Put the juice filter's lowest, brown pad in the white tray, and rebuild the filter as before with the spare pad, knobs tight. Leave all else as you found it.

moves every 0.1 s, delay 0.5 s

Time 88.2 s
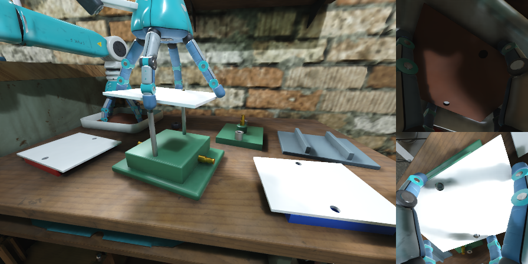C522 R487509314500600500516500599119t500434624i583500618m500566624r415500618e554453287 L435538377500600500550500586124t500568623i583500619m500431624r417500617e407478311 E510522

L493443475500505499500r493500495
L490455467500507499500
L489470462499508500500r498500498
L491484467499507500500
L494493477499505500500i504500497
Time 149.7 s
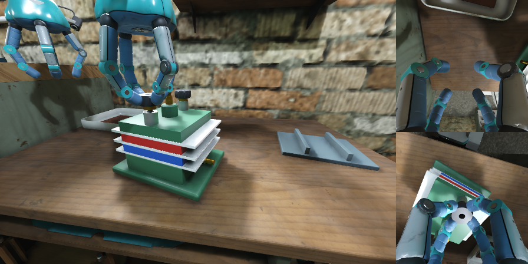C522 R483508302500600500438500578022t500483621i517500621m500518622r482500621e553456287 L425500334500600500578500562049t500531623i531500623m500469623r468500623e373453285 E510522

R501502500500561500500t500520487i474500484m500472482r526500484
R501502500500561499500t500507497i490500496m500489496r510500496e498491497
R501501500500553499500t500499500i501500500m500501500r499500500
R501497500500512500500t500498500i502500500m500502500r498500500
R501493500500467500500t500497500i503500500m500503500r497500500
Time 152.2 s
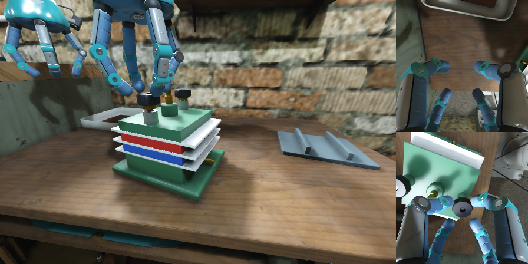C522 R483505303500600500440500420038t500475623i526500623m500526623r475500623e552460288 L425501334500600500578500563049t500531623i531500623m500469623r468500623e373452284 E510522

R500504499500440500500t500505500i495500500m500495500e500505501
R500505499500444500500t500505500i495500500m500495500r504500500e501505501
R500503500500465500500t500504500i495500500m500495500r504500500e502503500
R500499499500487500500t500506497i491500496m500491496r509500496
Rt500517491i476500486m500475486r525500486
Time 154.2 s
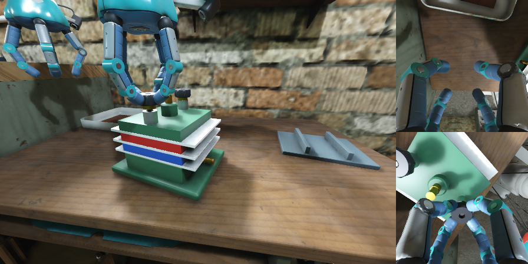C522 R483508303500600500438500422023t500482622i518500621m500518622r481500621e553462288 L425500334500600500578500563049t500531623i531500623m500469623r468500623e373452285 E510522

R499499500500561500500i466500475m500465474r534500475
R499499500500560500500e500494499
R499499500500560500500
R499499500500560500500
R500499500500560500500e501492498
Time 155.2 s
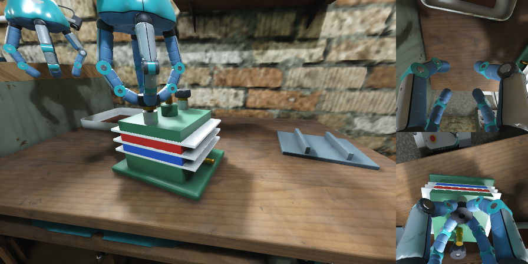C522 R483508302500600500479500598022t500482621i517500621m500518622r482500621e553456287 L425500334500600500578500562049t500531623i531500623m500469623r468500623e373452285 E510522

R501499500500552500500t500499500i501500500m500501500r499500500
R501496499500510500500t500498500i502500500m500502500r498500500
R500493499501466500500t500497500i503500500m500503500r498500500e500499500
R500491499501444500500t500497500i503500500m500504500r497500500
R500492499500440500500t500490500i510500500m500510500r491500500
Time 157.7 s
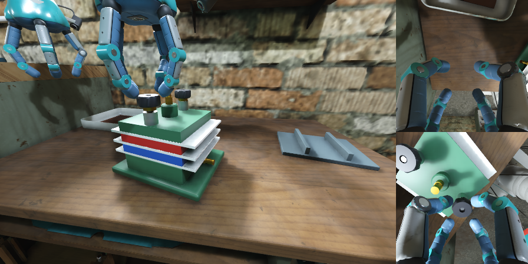C522 R483505303500600500482500402038t500474623i526500623m500526623r474500623e552462288 L425500334500600500578500563049t500531623i531500623m500469623r468500623e373452285 E510522

R500503499500465500500t500504500i495500500m500495500r505500500
R500500499500487500500t500504498i494500498m500494498r506500498
Rt500513493i482500491m500482491r519500490
Rt500519489i474500484m500474484r526500484
R500499499500504500500t500516492i478500488m500478488r522500488
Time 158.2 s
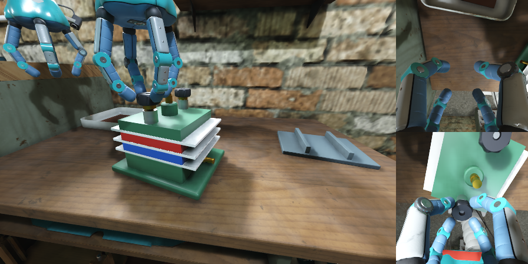C522 R483507303500600500579500439030t500479623i522500623m500522623r478500623e552464288 L425500334500600500578500562049t500531623i531500623m500469623r468500623e373452285 E510522

R500499499500525500500t500517491i477500487m500476487r524500486
R500499499500548500500t500518490i475500485m500475485r526500484
R500499499500559500500
R500499500500560500500m500475485e499497500
R499499500500560500500t500519490i474500485m500474485r526500484
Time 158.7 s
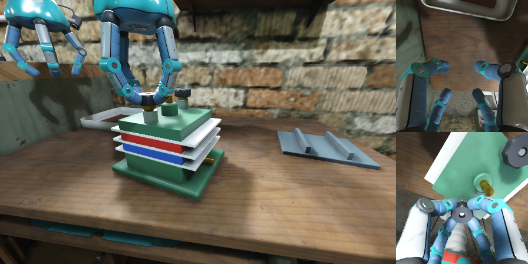C522 R483508303500600500585500447025t500481622i519500622m500519622r481500622e552465288 L425500334500600500578500563049t500531623i531500623m500469623r468500623e373452285 E510522

R499499500500560500500e501494499
R499499500500560500500t500521487i470500481m500470480r530500480
R499499500500560500500t500524485i468500477m500467477r533500477
R499499500500561500500t500526483i465500474m500465473r535500473
R500499500500561500500
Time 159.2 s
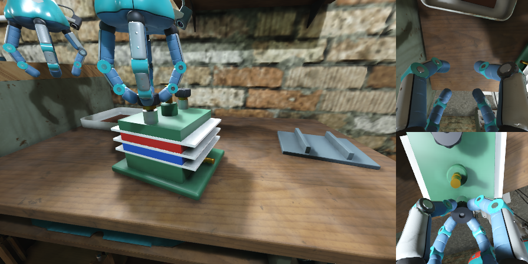C522 R483508303500600500499500400024t500481622i519500622m500519622r481500622e552464288 L425500334500600500578500563049t500531623i531500623m500469623r468500623e373452285 E510522

R500499500500561500500m500465474r534500474e499495500
R500499500500560500500
R500499500500560500500
R500499500500561500500e500494499
R500499500500560500500
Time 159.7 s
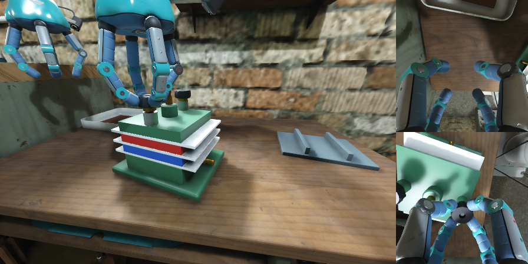C522 R483509303500600500410500457024t500482622i519500622m500519622r482500622e553463288 L425500334500600500578500563049t500531623i531500623m500469623r468500623e373453285 E510522

R500499500500561500500t500523485i468500477m500468477r532500477
R500499500500561501500t500524484i467500476m500467476r533500476
R500499500500560500500t500522487i470500480m500469480r530500480e501493500
R500499500500560500500t500525484i466500475m500466475r534500475
R500499500500561500500t500526483i465500473m500465473r535500473
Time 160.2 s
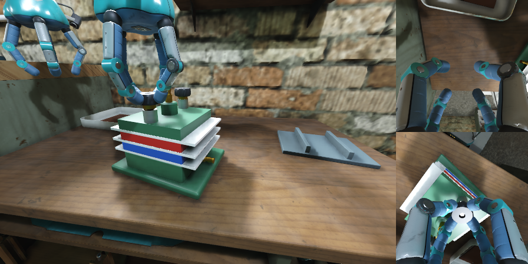C522 R483508303501600500415500553024t500482622i519500622m500519622r482500622e553461288 L425500334500600500578500563049t500531623i531500623m500469623r468500623e373453285 E510522

R500499500500560500500
R500499500500560500500t500520488i472500482m500471482r529500482e500491498
R501499500500560500500t500507497i489500496m500489496r511500496
R501498500500552500500t500499500i501500500m500501500r499500500
R500496500500511500500t500498500i502500500m500502500r498500500
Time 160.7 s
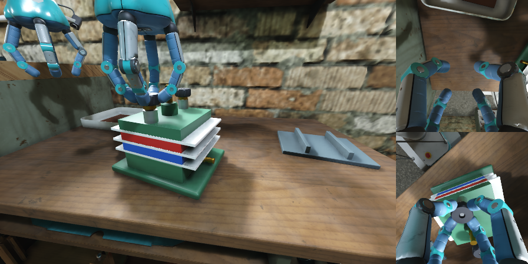C522 R483508303500600500523500597023t500482622i519500622m500519622r482500622e553457287 L425500334500600500578500562049t500531623i531500623m500469623r468500623e373452285 E510522

R500493500500466500500t500498499i502500499m500503499r498500499
R500491499501444500500t500497500i503500500m500504500r497500500
R500492499501440500500t500491500i509500501m500509501r491500500e501501500
R499495499500440500500t500491501i509500501m500509501r491500501e499501500
R500498499500440500500t500499501i502500501m500501501r499500501
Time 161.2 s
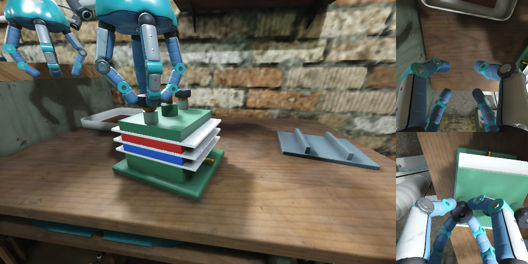C522 R483508303500600500587500550028t500479623i521500622m500520622r479500623e553454287 L425500334500600500578500563049t500531623i531500623m500469623r468500623e373452285 E510522

R500499499500440500500
R500499499500439500500r503500500
R499499499500439500500m500499500
R499499499501440500500
R500498499501440500500e501501500
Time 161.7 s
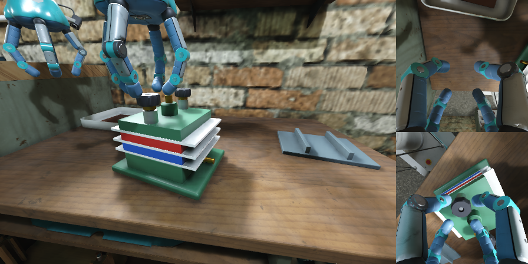C522 R483505303500600500508500600045t500471623i528500623m500528623r472500623e553455287 L425500334500600500578500563049t500531623i531500623m500469623r468500623e373453285 E510522

R500498499500440500500
R500498499500439500500
R500500499500440500500
R500499499501440500500
R500498499501440500500
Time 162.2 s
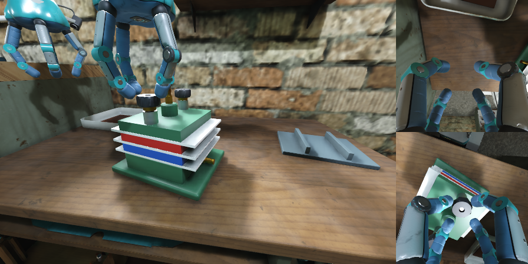C522 R483506303500600500409500541038t500474623i526500623m500526623r474500623e553460288 L425500334500600500578500563049t500531623i531500623m500469623r468500623e373452285 E510522

R500498499500440500500e501500500
R499499499500440500500
R500499499501440500500
R500499499501440500500
R500501499500439500500
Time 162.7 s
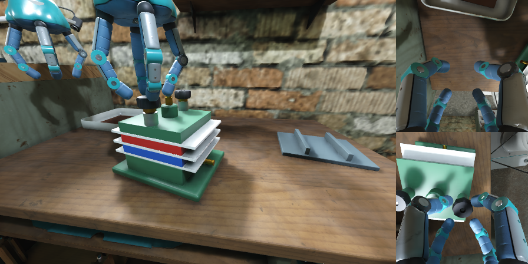C522 R483506303500600500424500435038t500474623i526500623m500526623r474500623e552463288 L425501334500600500578500563049t500531623i531500623m500469623r468500623e373453285 E510522

R499503500500440500500t500504500i496500500m500496500r504500500
R500505499500440500500t500505500i495500500m500495500r505500500e502503500
R500505499500444500500t500505500i495500500
R500502499500464500500t500505500i495500500m500495500r505500500
R500500499500487500500t500505498i493500498m500493498r506500498
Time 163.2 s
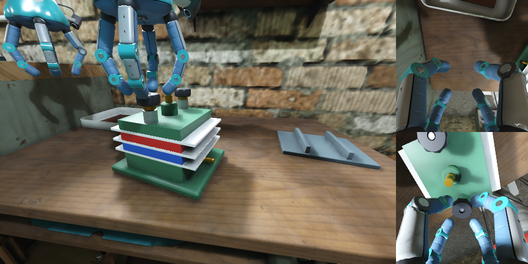C522 R483506303500600500526500403038t500474623i526500623m500526623r474500623e552464288 L425500334500600500578500563049t500531623i531500623m500469623r468500623e373452285 E510522

Rt500513493i481500490m500481490r519500490
Rt500520488i471500482m500471482r529500482
R500499499501504500500i474500484m500473484r527500484
R500498500500525500500i473500482m500472482r528500482
R500499500500548500500t500520488i472500481m500471481r529500481
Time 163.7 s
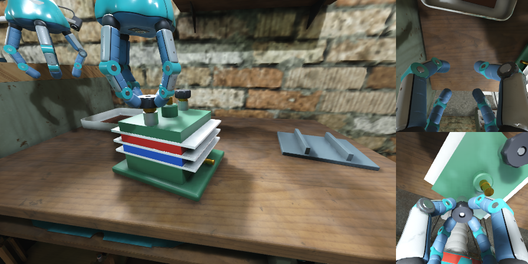C522 R483509303500600499585499448028t500480623i521500623m500521623r479500623e552466288 L425500334500600500578500563049t500531623i531500623m500469623r468500623e373452285 E510522

R500499500500558500500
R500499500500560500500t500520488i471500481m500470480r530500480e502497500
R500499500500561500500
R500499500500560500500t500521488i470500480
R500499500500560500500
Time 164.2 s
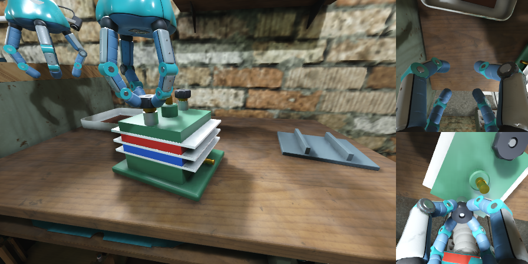C522 R483509303500600500562500421023t500482622i518500622m500519622r482500622e552466288 L425500334500600500578500563049t500531623i531500623m500469623r468500623e373453285 E510522

R500499500500560500500e499495500
R500499500500560500500
R500499500500560500500
R500499500500560500500
R500499500499561500500e501494499
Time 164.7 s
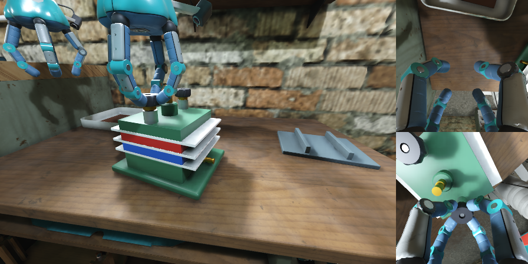C522 R483508303500600500456500410023t500483622i518500622m500519622r482500622e553465289 L425500334500600500578500563049t500531623i531500623m500469623r468500623e373452285 E510522

R500499500499561500500t500520488i471500481r529500481
R500499500500561500500
R500499500500560500500
R500499500500561500500
R500499500500560500500e501494499
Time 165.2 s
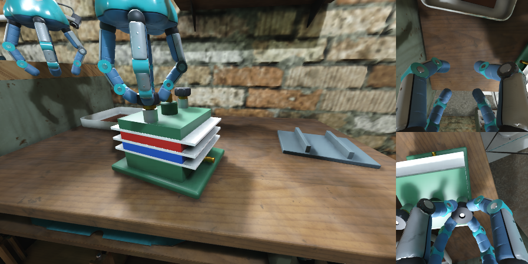C522 R483509303500600500400500500023t500482622i518500622m500519622r482500622e553463288 L425500334500600500578500563049t500531623i531500623m500469623r468500623e373452285 E510522

R501499500499561500500
R501499500499561500500
R501499500500560500500
R501499500500561500500e500493499 Le501500500
R501499500500561500500t500516492i477500487m500477487r523500487
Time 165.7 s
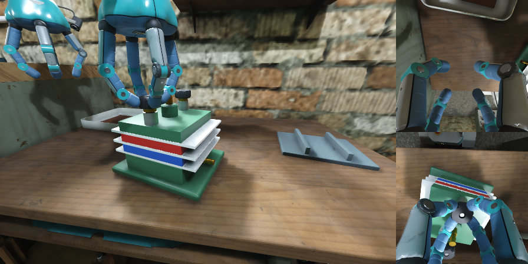C522 R483509303500600500457500590023t500482622i518500622m500519622r482500622e553461288 L425501334500600500578500563049t500531623i531500623m500469623r468500623e373453285 E510522

R501499500500560500500t500506498i492500497m500491497r509500497
R500499500500552500500t500499500i501500500m500501500r499500500
R500496500500511500500t500498500i502500500m500502500r498500500
R500493500500466500500t500497499i503500499m500503499r497500499e498499500
R500492500500444500500t500497499i503500499m500504499r497500499e500499500 Le499503500
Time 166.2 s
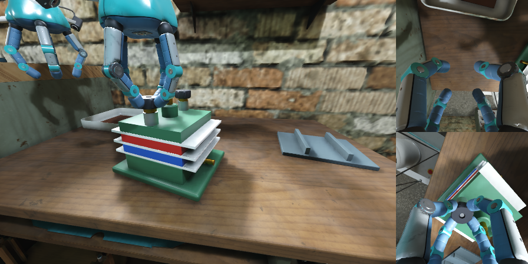C522 R483509303500600500563500577023t500482622i518500622m500519622r482500622e553458288 L425500334500600500578500562049t500531623i531500623m500469623r468500623e373452285 E510522

R500492499500440500500t500490500i510500501m500510501r491500500
R500495499500439500500m500509501
R500498499500440500500t500499501i502500501m500501501r499500501
R500499498501439500500
R500498499501440500500e501502500
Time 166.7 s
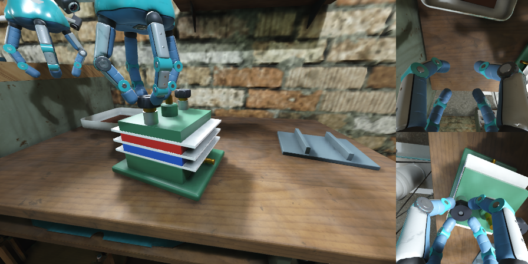C522 R483507303500600500560500580031t500478622i521500622m500522622r477500622e553457287 L425500334500600500578500563049t500531623i531500623m500469623r468500623e373452285 E510522

R500498499500440500500 Le500500500
R500499499500439500500
R500500499500439500500
R499497500501440500500e498501500
R500499498501441500500
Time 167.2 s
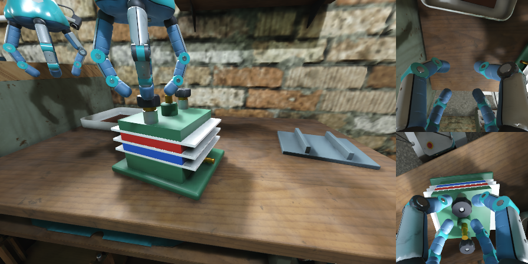C522 R483506303500600500454500589039t500474623i526500623m500526623r474500623e553460288 L425501334500600500578500563049t500531623i531500623m500469623r468500623e373452284 E510522

R500499499500440500500
R500499500500440500500
R499499499501440500500e499500500
R500498498501439500500
R500498499500439500500
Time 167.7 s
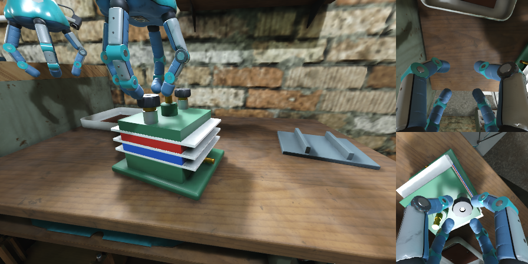C522 R483506303500600500400500497038t500474623i526500623m500526623r474500623e553462288 L425500334500600500578500563049t500531623i531500623m500469623r468500623e373452285 E510522

R500499500500440500500
R500499499501440500500
R500501499501440500500e501501500
R500503499500440500500t500504500i496500500m500496500r504500500
R500505499500440500500t500505500r505500500
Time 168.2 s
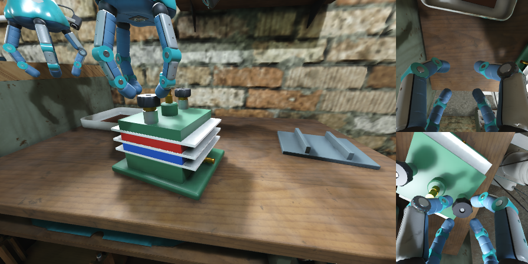C522 R483506303500600500460500408038t500474623i526500623m500526623r474500623e552464288 L425500334500600500578500563049t500531623i531500623m500469623r468500623e373452285 E510522

R500506499500444500500t500505500i495500500m500495500r505500500
R500502499500464500500t500505500i495500500m500495500r505500500
R500500499t500504498i494500498m500494498r506500498
Rt500514493i480500490m500480490r521500489
Rt500519490i475500485m500474485r527500484
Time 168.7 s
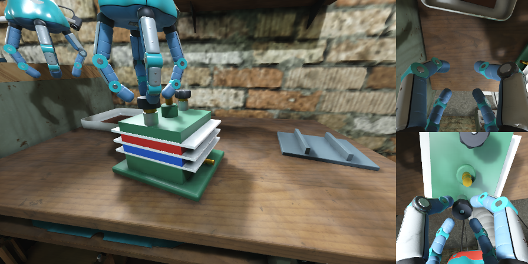C522 R483508303500600500565500424033t500477623i523500623m500523623r477500623e552466288 L425500334500600500578500563049t500531623i531500623m500469623r468500623e373452285 E510522

R500498499501504500500t500516492i479500488m500478488r523500487
R500498499500525500500t500515492i480500489m500479488
R500499500500548500500t500514493i481500490m500480489r521500489e501497500
R500499500500558500500i482500490m500481489
R500499500500560500500i481500489m500479488r522500488
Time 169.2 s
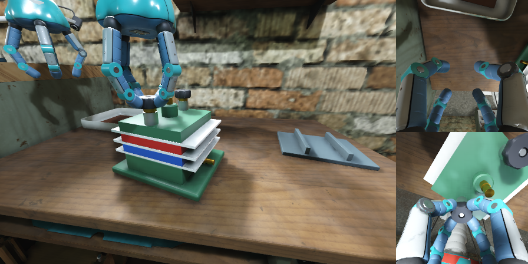C522 R483509303500600499586500448023t500482622i518500622m500518622r481500622e552467289 L425500334500600500578500563049t500531623i531500623m500469623r468500623e373452285 E510522

R500499500500561500500t500516491i478500487m500477486r524500486
R500499500500560500500t500518490i476500486m500475485r526500484e500497500
R500499500500561500500t500519489i475500484m500474483r527500482
R500499500500561500500m500473483
R500499500500560500500r527500483
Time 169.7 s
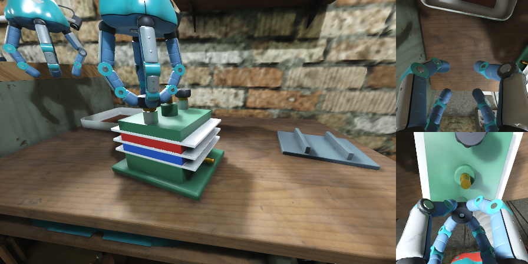C522 R483509303500600500522500402023t500482622i518500622m500518622r481500622e552466289 L425500334500600500578500563049t500531623i531500623m500469623r468500623e373452285 E510522

R500499500500560500500i474500483m500472482r528500482e499497500
R500499500500561500500t500519489i473500483
R500499500499561500500
R500499500499560500500e499497500
R500499500500561500500
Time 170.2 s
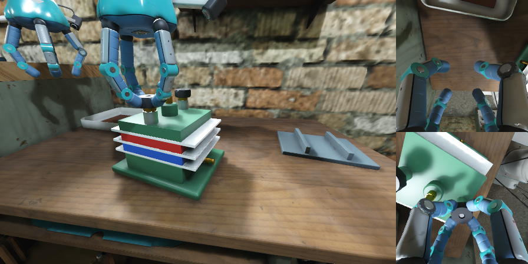C522 R483509303500600500422500438023t500482622i518500622m500518622r482500622e553466289 L425500334500600500578500563049t500531623i531500623m500469623r468500623e373452285 E510522

R500499500500561500500
R500499500500560500500e501494499
R500499500500560500500
R500499500500561500500
R500499500499561500500t500517490i476500486m500475485r526500485
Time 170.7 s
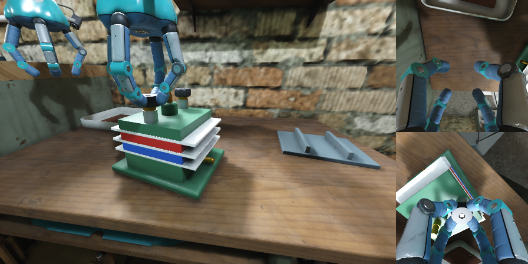C522 R483508303500600500410500544023t500482622i518500622m500518622r482500622e553464289 L425499334500600500578500562049t500531623i531500623m500469623r468500623e373452285 E510522

R500499500500561500500t500515492i480500489m500479488r522500488
R500499500500560500500t500517491i477500487m500476486r525500486e502493499
R501499500500560500500t500519489i474500484m500473483r528500483
R501499500500561500500t500520488i473500483m500472482r529500481
R500499500500557500500
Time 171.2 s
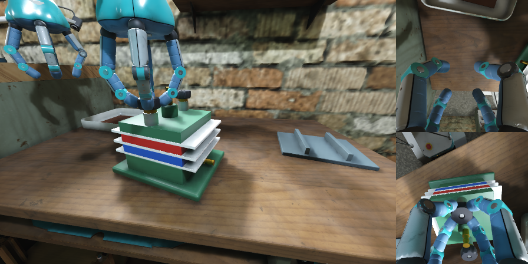C522 R483510303500600500501500600023t500482622i518500622m500518622r482500622e553463288 L425501334500600500578500563049t500531623i531500623m500469623r468500623e373452285 E510522

R500499500500536500500
R500499500500514500500
hold
hold
Rt500515491i479500488m500478487r523500487
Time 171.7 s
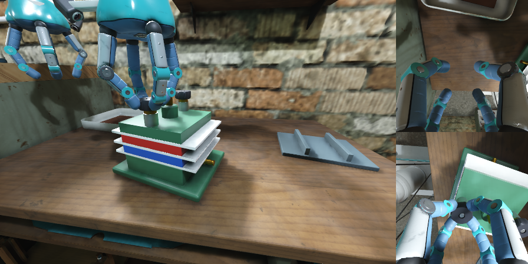C522 R483510303500600500589500545023t500482622i518500622m500518622r482500622e553460288 L425501334500600500578500563049t500531623i531500623m500469623r468500623e373452285 E510522

R500498499t500505498i492500497m500492497r508500497
Rt500499500i501500500m500501500r499500500
Rt500498500i502500500m500502500r498500500
Rt500497500i503500500m500503500r497500500
R501497499500500500500t500497500i503500500m500504500r497500500
R502487499500498500500t500490500i510500500m500510500r490500500
R506477499500493500500i510500501m500509501
R516473499500481500500m500507501
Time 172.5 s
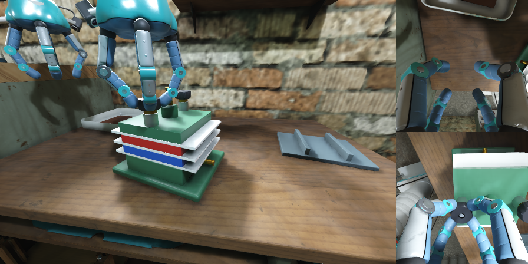C522 R483510303500600500594500534026t500480623i519500622m500520622r480500623e553460288 L425501334500600500578500563049t500531623i531500623m500469623r468500623e373452285 E510522

R528475498500468500500t500497501
R540484498500456500500i502500500m500502500
R548492497500448500500e546504501
R552497497500444500500i501500500e551507499
R552498497500442500500e549506495
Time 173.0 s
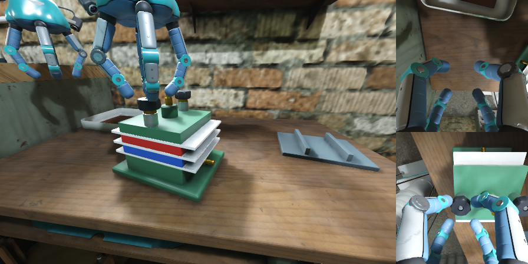C522 R485503303500600500591500542045t500470623i528500623m500529623r471500623e556457288 L425501334500600500578500563049t500531623i531500623m500469623r468500623e373452285 E510522

R551498498500442500500e548501490
R550498497500443500500e548501487
R551499497500442500500
R551499498501442500500
R550501498501442499500
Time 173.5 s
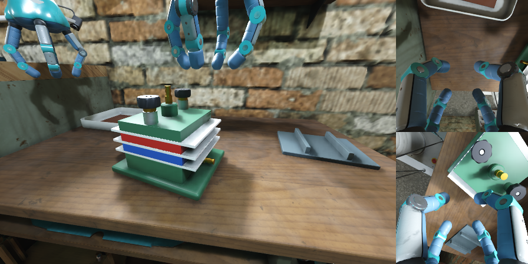C522 R506497302500600500534500594050t500468623i531500623m500531623r469500623e575457288 L425500334500600500578500562049t500531623i531500623m500469623r468500623e373452285 E510522

R546502497500445499500
R534506497500455499500e529501481
R521509498500468500500e518496486
R509505499500482500500
hold
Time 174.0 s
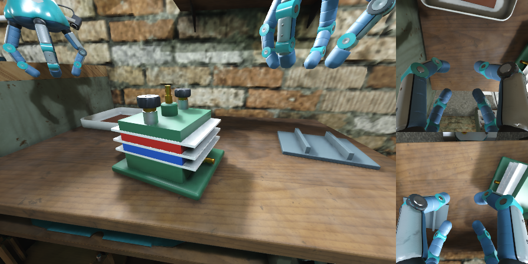C522 R537497300499600500426499567050t500468623i531500623m500531623r469500623e606462278 L425500334500600500578500563049t500531623i531500623m500469623r468500623e373452285 E510522

hold
hold
hold
hold
R500499499
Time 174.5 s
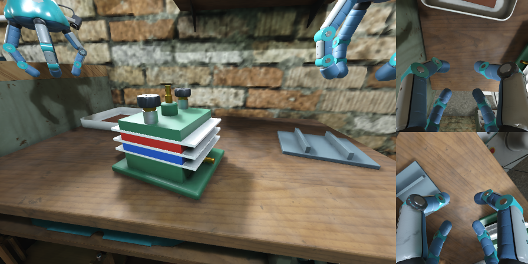C522 R550500300500600500401500512050t500468623i531500623m500531623r469500623e615463272 L425500334500600500578500562049t500531623i531500623m500469623r468500623e373452285 E510522

hold
hold
hold
hold
hold
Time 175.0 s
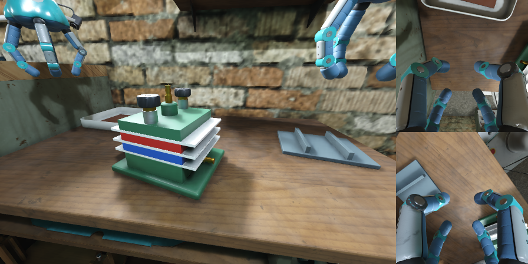C522 R550500300500600500401500512050t500468623i531500623m500531623r469500623e614463273 L425500334500600500578500563049t500531623i531500623m500469623r468500623e373452285 E510522

hold
hold
hold
hold
hold
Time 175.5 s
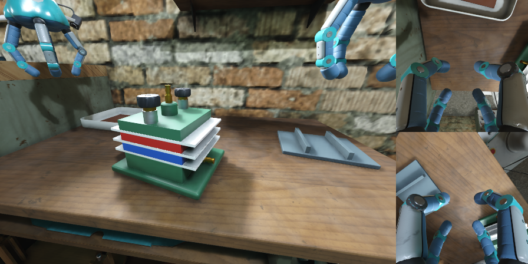C522 R550500300500600500401500512050t500468623i531500623m500531623r469500623e615463273 L425500334500600500578500563049t500531623i531500623m500469623r468500623e373452285 E510522

done
